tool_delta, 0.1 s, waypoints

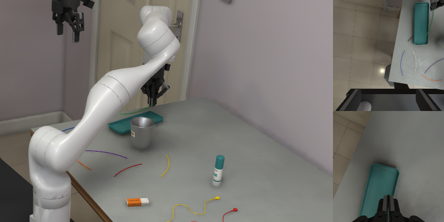R 32 795 1796, 5 99 9, 86 0 -51, 2. L -269 580 1772, 0 100 0, 69 0 -72, 85. Camera 1691, 4 42 91, 99 -10 0

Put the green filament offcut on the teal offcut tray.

R508489527506493492498 L500500500500500500500
